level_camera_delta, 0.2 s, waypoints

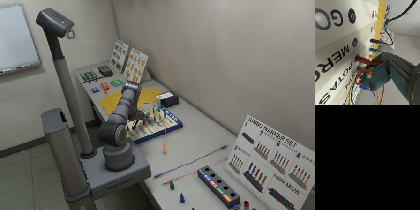R -181 919 1625, 73 64 26, -33 0 94, 2, tips 15 28 90, 15 48 92, 5 38 52. Base. Camera 981, -6 45 89, 99 14 0

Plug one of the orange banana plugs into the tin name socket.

R499509498500490501498t503517490i504483488m500500501 B500500500
